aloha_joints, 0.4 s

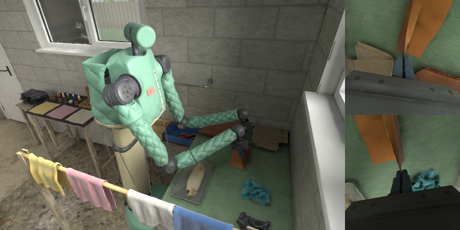R joints 22 -4 -39 90 2 -99 -50, 717 139 929, 23 0 -97, 97 0 23, 3. L joints 9 10 5 104 10 -99 -92, 718 368 929, 24 0 -97, -97 0 -24, 3. Torso joints 943. Base. Camera 765 -1029 1974, -37 77 -53, 92 40 -6
[0.154, 0.174, 0.084, 1.815, 0.179, -1.734, -1.613, 0.03, 0.383, -0.067, -0.688, 1.577, 0.040, -1.727, -0.875, 0.02, 0.943, 0.000, 0.000, 0.000]

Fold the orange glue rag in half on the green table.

[0.121, 0.169, 0.097, 1.851, 0.179, -1.735, -1.619, 0.03, 0.360, -0.058, -0.706, 1.612, 0.021, -1.733, -0.863, 0.03, 0.944, 0.000, 0.000, 0.000]
